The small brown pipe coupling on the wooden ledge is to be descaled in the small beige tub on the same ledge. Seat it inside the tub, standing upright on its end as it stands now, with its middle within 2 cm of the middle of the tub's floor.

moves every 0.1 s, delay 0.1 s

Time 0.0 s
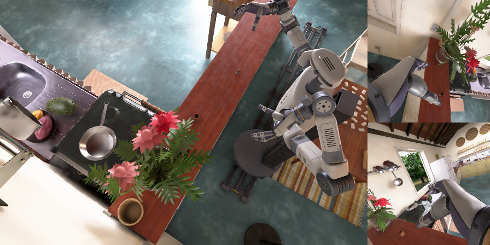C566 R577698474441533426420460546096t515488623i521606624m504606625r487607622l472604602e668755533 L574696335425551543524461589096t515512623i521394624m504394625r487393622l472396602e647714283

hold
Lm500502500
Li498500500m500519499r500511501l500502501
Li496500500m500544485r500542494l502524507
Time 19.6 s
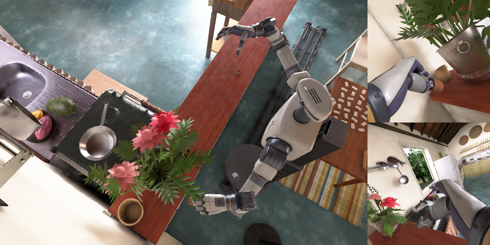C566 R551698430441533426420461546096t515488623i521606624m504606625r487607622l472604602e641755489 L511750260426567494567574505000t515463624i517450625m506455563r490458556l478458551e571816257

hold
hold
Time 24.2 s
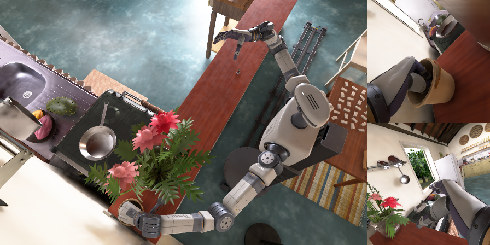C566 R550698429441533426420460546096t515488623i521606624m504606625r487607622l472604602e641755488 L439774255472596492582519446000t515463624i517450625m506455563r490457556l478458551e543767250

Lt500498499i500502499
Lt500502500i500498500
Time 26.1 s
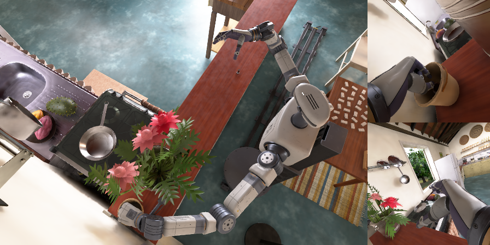C566 R550698429441533426420461546096t515488623i521606624m504606625r487607622l472604602e641755488 L439767254465594500584532456002t515465624i516442625m506456569r490458561l479461556e547767247

L502488499511493507500m500501504l500500504
L501490499508495506500m500500502r500500502l500500502
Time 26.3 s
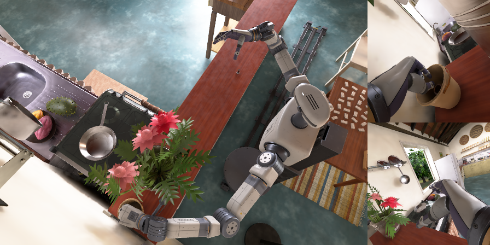C566 R550698428441533426420460546096t515488623i521606624m504606625r487607622l472604602e641755488 L440764254460592506584539463001t515465624i516442625m506457572r490460565l479461558e551766244

L500494500505497504500m500500502e511495491
Lr500500501
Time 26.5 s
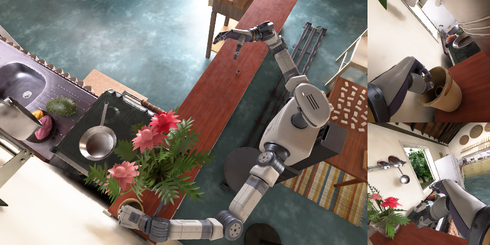C566 R550698429441533426420460546096t515488623i521606624m504606625r487607622l472604602e641755488 L440763254457590508584543466001t515465624i516442625m506456573r490460565l479461559e553765242

L499499500
L500500500501500500500
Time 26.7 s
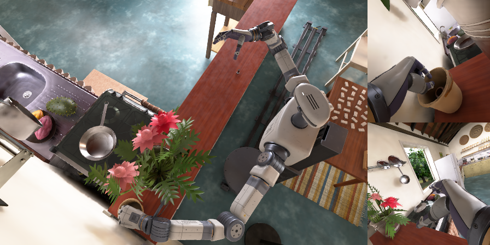C566 R550698428441533426420460546096t515488623i521606624m504606625r487607622l472604602e641755488 L439762255457590508584544467001t515465624i516442625m506457574r490460566l479461559e553765241

L500500500
hold
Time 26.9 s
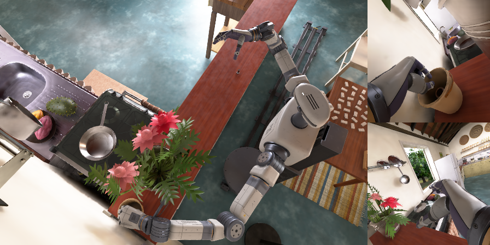C566 R550698429441533426420461546096t515488623i521606624m504606625r487607622l472604602e641755488 L439763255457590509584544467001t515465624i516442625m506457574r490460566l479461559e553765241

hold
L502497500501499503500t500504500i499495500
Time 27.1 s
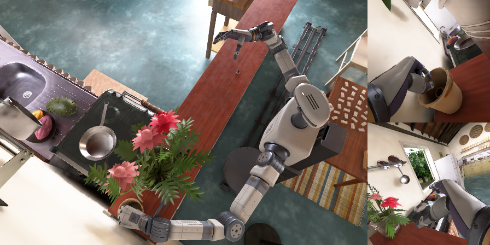C566 R550698428441533426420461546096t515488623i521606624m504606625r487607622l472604602e641755488 L439762255457590509584544467001t515465624i516442625m506457574r490460566l479461559e553765241

L503493501502499506500t500516500i499483500e508507495
L506486501504499511500t500526500i499473500e507524499
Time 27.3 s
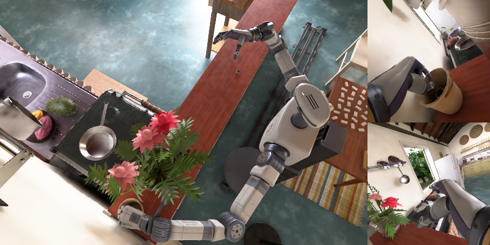C566 R549698429441533426420461546096t515488623i521606624m504606625r487607622l472604602e641755488 L440761255453588510582547468009t515470624i515436625m506457574r490460566l479461559e555766240

L510482499506499514500
L520481494507497516500
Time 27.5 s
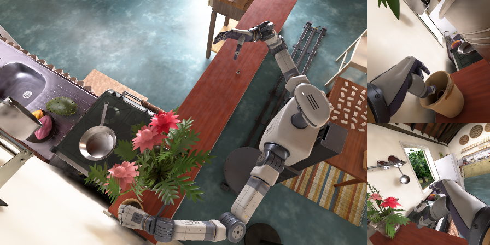C566 R550698429441533426420460546096t515488623i521606624m504606625r487607622l472604602e641755488 L441757255445583513578556471035t515487624i515418626m506457574r490460566l479461559e555773241

L530481490506496515500
L543485485505495511500
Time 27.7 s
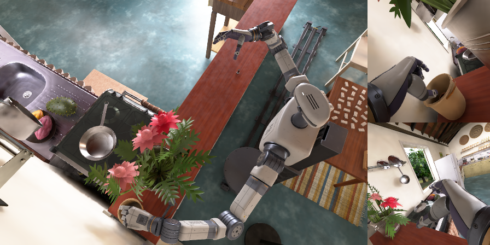C566 R549698429441533426420461546096t515488623i521606624m504606625r487607622l472604602e641755488 L446753253436576515572565475041t515491624i515414625m506457574r490460566l479461559e557784243

L552488482504495507500
L556492480503494504500
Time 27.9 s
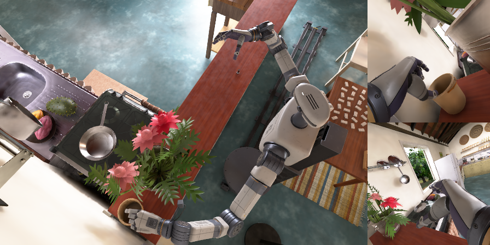C566 R550698428441533426420461546096t515488623i521606624m504606625r487607622l472604602e641755488 L456751250431571514569570480042t515492624i515414625m506457574r490460566l479461559e560793245

L555492481503494503500
L551493483503495502500
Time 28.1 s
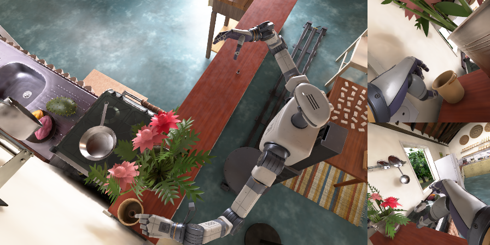C566 R550698428441533426420460546096t515488623i521606624m504606625r487607622l472604602e641755488 L467749246429569512568572484042t515492624i515414625m506457574r490460566l479461559e563799247

L546494485502496502500
L536496488501497501500
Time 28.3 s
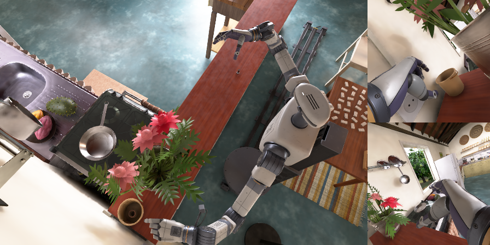C566 R550698429441533426420461546096t515488623i521606624m504606625r487607622l472604602e641755488 L477748242427568511567573488042t515492624i515414625m506457574r490460566l479461559e566803248

L525496492501498501500
L512498497
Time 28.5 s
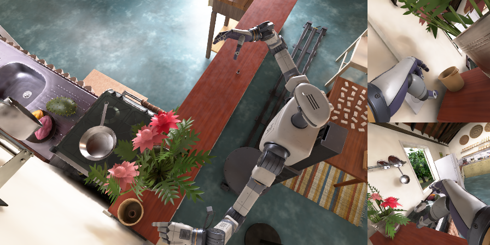C566 R550698428441533426420460546096t515488623i521606624m504606625r487607622l472604602e641755488 L482747240427567510566574490042t515492624i515414625m506457574r490460566l479461559e567805249

hold
hold
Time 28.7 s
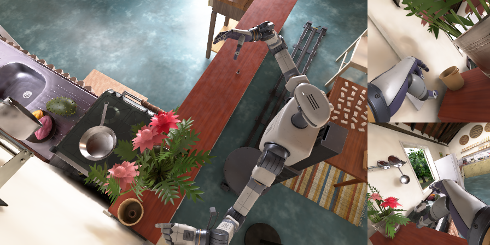C566 R550698429441533426420461546096t515488623i521606624m504606625r487607622l472604602e641755488 L483747240426567510566574490042t515492624i515414625m506457574r490460566l479461559e567805249

hold
hold
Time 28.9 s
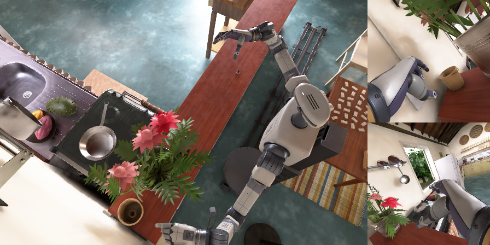C566 R550698429441533426420461546096t515488623i521606624m504606625r487607622l472604602e641755488 L483747240427567511566574490042t515492624i515414625m506457574r490460566l479461559e567805249

hold
hold
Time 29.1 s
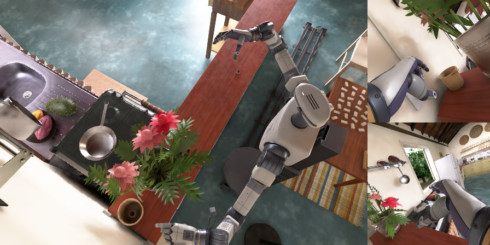C566 R550698428441533426420460546096t515488623i521606624m504606625r487607622l472604602e641755488 L483747240427567511566574490042t515492624i515414625m506457574r490460566l479461559e567805249

hold
hold
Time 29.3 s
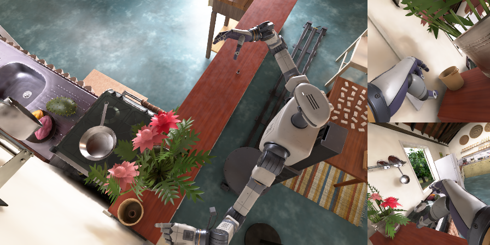C566 R550698429441533426420461546096t515488623i521606624m504606625r487607622l472604602e641755488 L483747240427567511566574490042t515492624i515414625m506457574r490460566l479461559e567805249

hold
hold
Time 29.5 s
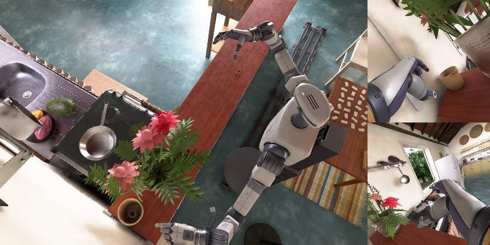C566 R550698428441533426420461546096t515488623i521606624m504606625r487607622l472604602e641755488 L483747240427567511566574490042t515492624i515414625m506457574r490460566l479461559e567805249

hold
hold
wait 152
done
